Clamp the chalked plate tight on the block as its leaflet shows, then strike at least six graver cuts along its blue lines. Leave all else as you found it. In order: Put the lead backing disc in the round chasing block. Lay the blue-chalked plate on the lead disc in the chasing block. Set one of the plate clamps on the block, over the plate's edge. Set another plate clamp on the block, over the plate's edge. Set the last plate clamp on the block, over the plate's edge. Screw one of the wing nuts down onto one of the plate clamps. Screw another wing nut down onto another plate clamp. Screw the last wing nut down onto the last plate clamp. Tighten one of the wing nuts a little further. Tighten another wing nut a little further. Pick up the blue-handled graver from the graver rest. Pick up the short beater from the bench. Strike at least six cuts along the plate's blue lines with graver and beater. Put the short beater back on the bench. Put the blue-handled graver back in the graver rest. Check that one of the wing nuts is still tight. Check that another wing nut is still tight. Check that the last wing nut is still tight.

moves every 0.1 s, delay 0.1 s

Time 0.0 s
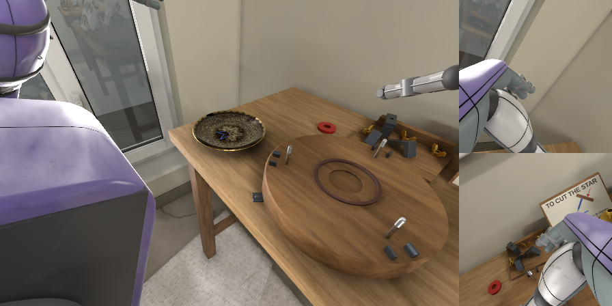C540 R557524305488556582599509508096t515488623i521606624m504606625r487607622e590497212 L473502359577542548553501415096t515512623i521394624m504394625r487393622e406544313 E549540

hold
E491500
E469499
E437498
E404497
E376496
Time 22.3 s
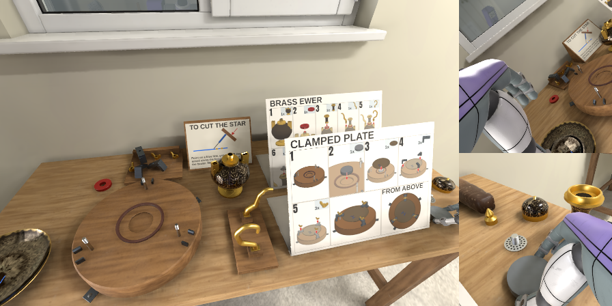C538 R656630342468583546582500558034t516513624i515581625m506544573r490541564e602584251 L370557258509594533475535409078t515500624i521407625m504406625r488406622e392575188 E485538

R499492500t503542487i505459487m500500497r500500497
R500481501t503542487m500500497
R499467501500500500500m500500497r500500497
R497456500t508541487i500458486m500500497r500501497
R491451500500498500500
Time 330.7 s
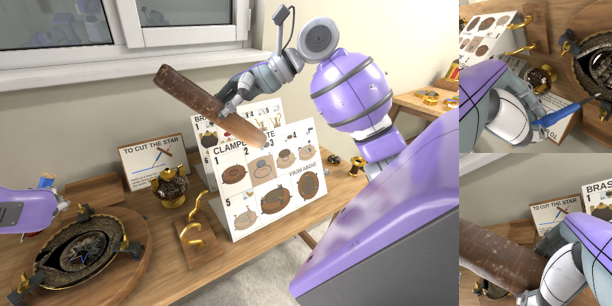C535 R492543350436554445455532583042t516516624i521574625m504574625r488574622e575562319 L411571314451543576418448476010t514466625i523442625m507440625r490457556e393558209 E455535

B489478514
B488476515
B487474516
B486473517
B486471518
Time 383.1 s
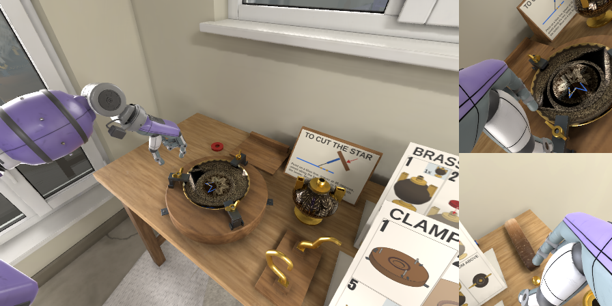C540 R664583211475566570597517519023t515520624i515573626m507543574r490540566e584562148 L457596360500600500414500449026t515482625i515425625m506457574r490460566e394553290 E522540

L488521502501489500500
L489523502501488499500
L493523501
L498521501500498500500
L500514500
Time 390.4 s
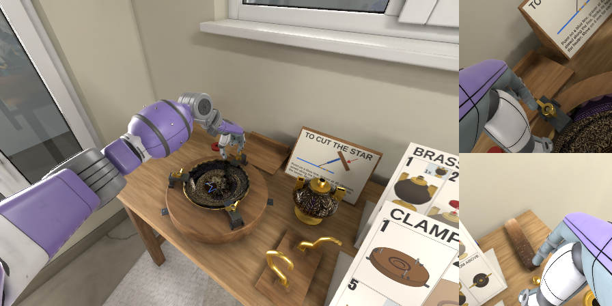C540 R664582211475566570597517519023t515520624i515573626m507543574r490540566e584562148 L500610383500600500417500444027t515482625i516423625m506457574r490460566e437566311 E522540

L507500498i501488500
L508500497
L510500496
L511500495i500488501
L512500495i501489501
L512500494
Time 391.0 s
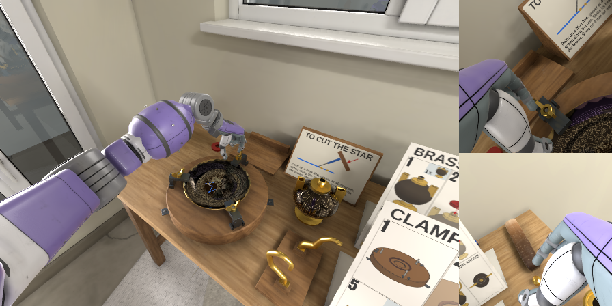C540 R664582211475566570597517519023t515520624i515573626m507543574r490540566e584562148 L501610382500600501417500444026t515482625i514424625m506457574r490460566e437566310 E522540

L512500493
L513500493i503488500
L514500493
L515500492
L502500499500500500500i504489501
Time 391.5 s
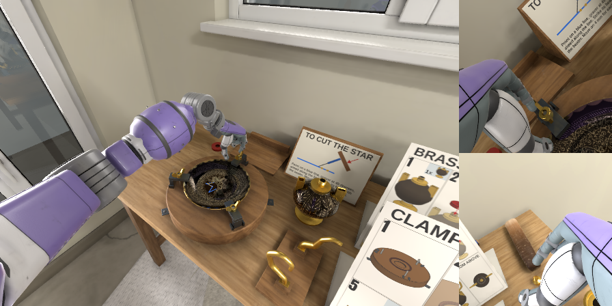C540 R664582211475566570597517519023t515520624i515573626m507543574r490540566e584562147 L502610381500600501418500443026t515482625i514424625m506457574r490460566e438567310 E522540

L501500500500502500500
L502500500
Li502494500
hold
Li502496500
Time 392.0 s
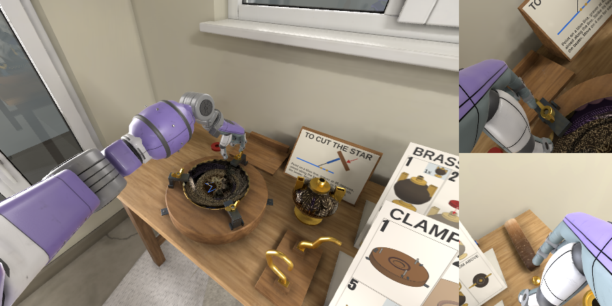C540 R664583211475566570597517519023t515520624i515573626m507543574r490540566e584562148 L501610382500600501417500444029t515482625i516420626m506457574r490460566e437567310 E522540

Li501497499
L503495499499502499500
L501487499i501498500
L500478494500503500500i501499500
L498474487500504500500i500502500
L496481475500505500500i499505500
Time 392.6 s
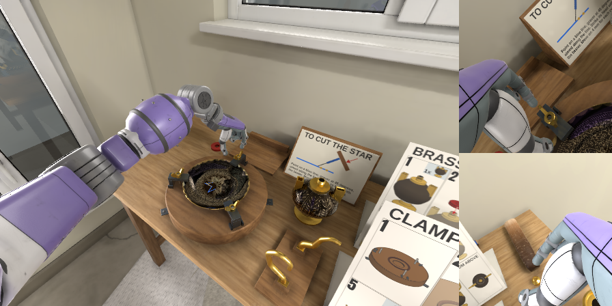C540 R664583211475566570597517519023t515520624i515573626m507543574r490540566e583562148 L501603380500600501416500446029t515482625i517419625m506457574r490460566e436565311 E522540

L495494462499506500500i499505500
L494502454499507500500
L494503452499507500500
L494502451499507500500
L494500452499507499500
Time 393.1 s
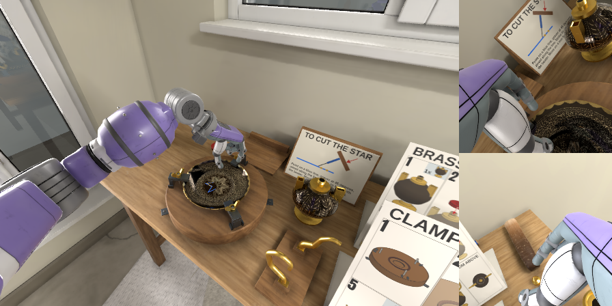C540 R664583211475566570597517519023t515520624i515573626m507543574r490540566e584562148 L498600359500600500410500456026t515482625i515424625m506457574r490460566e422567305 E522540

L494499452499507499500
L494499453499507500500
L495506461499506500500e480496488
L497517475499505500500e487499490
L499523488
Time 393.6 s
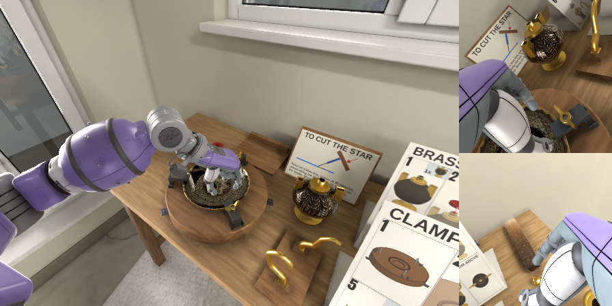C540 R664583210475566570597517519023t515520624i515573626m507543574r490540566e584562148 L495602335500600500405500467026t515482625i515424625m506457574r490460566e408567296 E522540

L500522495499501500500
L500515498
L500506500
hold
hold
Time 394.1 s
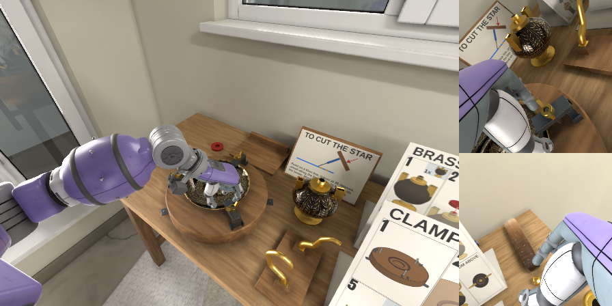C540 R664583211475566570597517519023t515520624i515573626m507543574r490540566e584562148 L495610333500600499405500469026t515482625i515424625m506457574r490460566e406569293 E522540

hold
L501500500
L502500500
L504500500
L505500499
L504500499500504500500
L504499499500509500500i499498500
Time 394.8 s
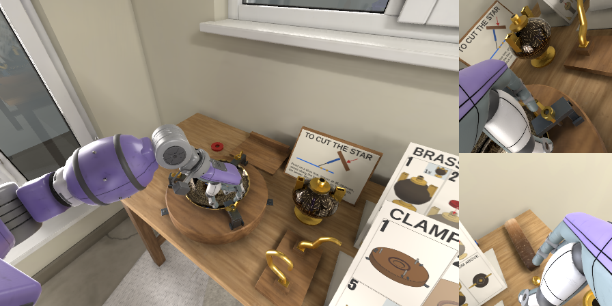C540 R664583211475566570597517519023t515520624i515573626m507543574r490540566e584562148 L496610333500600499405500469025t515482625i515426625m506457574r490460566e408570294 E522540

L505499499500512500500
L506500498500513499500
L506500497499514499500i500495501
L506500496499514500500i501493501
L506500494500514500500i501492501
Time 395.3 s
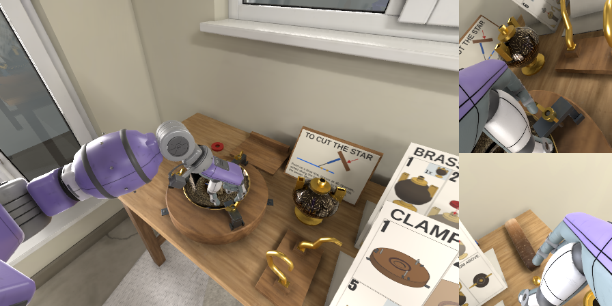C540 R664582211475566570597517519023t515520624i515573626m507543574r490540566e584562147 L497610334500600499401500487024t515482625i514429625m506457574r490460566e410570296 E522540

L506500493500514500500i501491501
L506500492499511500500i501490501
L507500490i501489501
L509500488i502488501
L509500486i502487501
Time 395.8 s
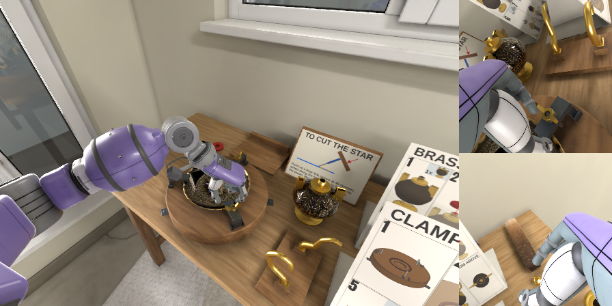C540 R664582210475566570597517519023t515520624i515573626m507543574r490540566e584562147 L498610334499600500400499504023t515482625i514430625m506457574r490460566e413570298 E522540

L509500487i502486501
L500499499500501500500i503484501
L499500499i503483501
Li502485501
Li500498500
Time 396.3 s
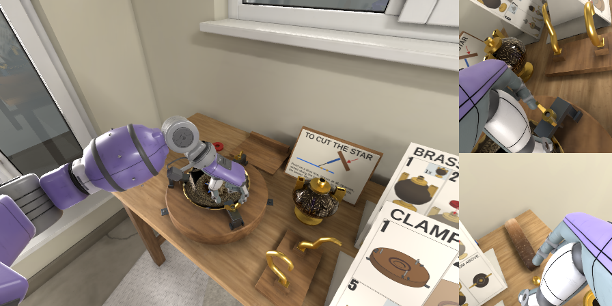C540 R664583211475566570597517519023t515520624i515573626m507543574r490540566e584562148 L498609334499600500400499504030t515482625i516417626m506457574r490460566e413570298 E522540

L500500501499501500500i498508500
Li498510500
Li499508500
Li500505499
Li500505499
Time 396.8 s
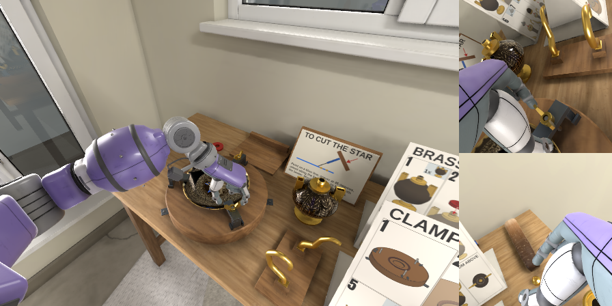C540 R664583211475566570597517519023t515520624i515573626m507543574r490540566e583562148 L499610333499600499400499505028t515482625i515421626m506457574r490460566e414570298 E522540

Li500506499
L499499500500501499500
L499490500i500507500
L499478500
L492468501501496497500i501507499
L482466501501492493500i501500500
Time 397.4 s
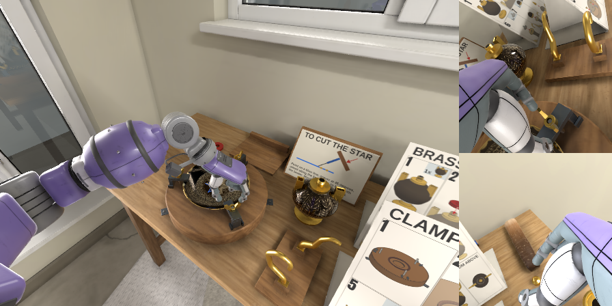C540 R664583211475566570597517519023t515520624i515573626m507543574r490540566e584562148 L499605333500600499400500506025t515482625i515426626m506457574r490460566e413569299 E522540

L466470502502489490500i500498500
L454479502503487489500
L448484502503487489500i499498500
L448486502502488489500i500499500
L457488501502490491500
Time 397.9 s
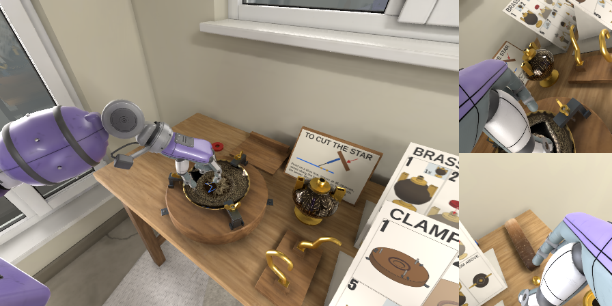C540 R664583211475566571597517519023t515520624i515573626m507543574r490540566e584562148 L480591334517598506403518486026t515482625i515425625m506457574r490460566e391554285 E522540

Re500500500 L468490501502492493500e485417482
L471491503502492494500e494439483
L468491505502490494500e494464478
L468492503501491493500e494479478
L470491502502492493500e493490477
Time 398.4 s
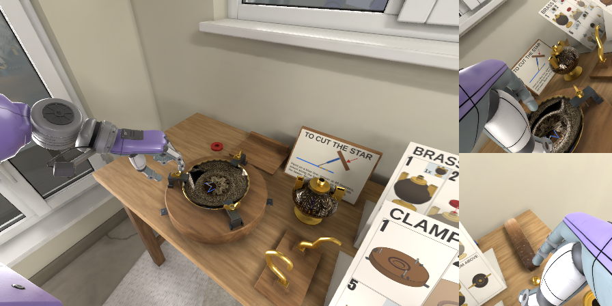C540 R664582210475566570597517519023t515520624i515573626m507543574r490540566e583562148 L461585335529595514410532471026t515482625i515425625m506457574r490460566e381519272 E522540

L471492501502493494500e491501474
L471491500501493494500e490509472
L469489501501492493500e490514470
L470489501502492493500e491516469
L472489501502492494500e494515474
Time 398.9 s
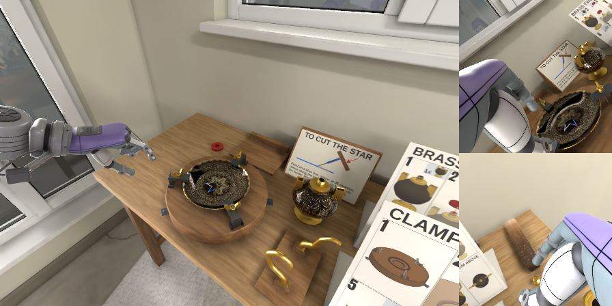C540 R664583211475566571597517519023t515520624i515573626m507543574r490540566e584562148 L445579337538590522420544460026t515482625i515425625m506457574r490460566e376520258 E522540

L477489501501494495500e496512479
L486493501500496497500e498507487
L496498500
hold
hold
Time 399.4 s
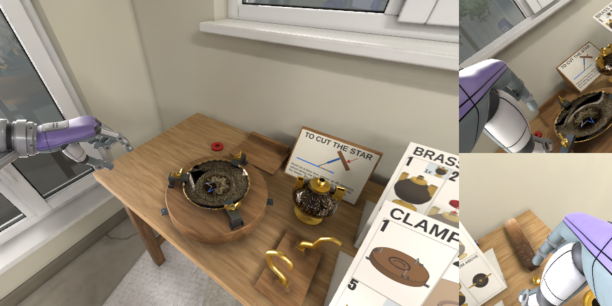C540 R664582210475566570597517519023t515520624i515573626m507543574r490540566e584562148 L436575337542586527428550453026t515482625i515425625m506457574r490460566e374525249 E522540

L500500500
hold
hold
hold
hold
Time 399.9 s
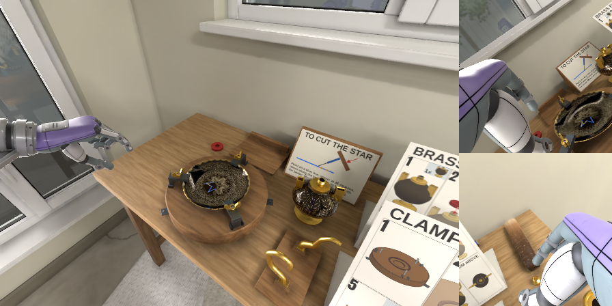C540 R664582210475566570597517519023t515520624i515573626m507543574r490540566e584562148 L436575337542586527427550453026t515482625i515425625m506457574r490460566e374525249 E522540

hold
hold
hold
hold
hold
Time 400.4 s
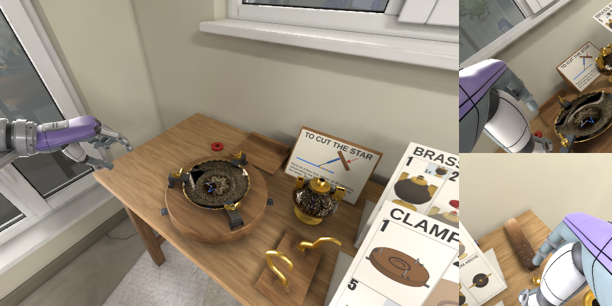C540 R664582210475566570597517519023t515520624i515573626m507543574r490540566e584562148 L436575337542586527427550453026t515482625i515425625m506457574r490460566e374525249 E522540

done
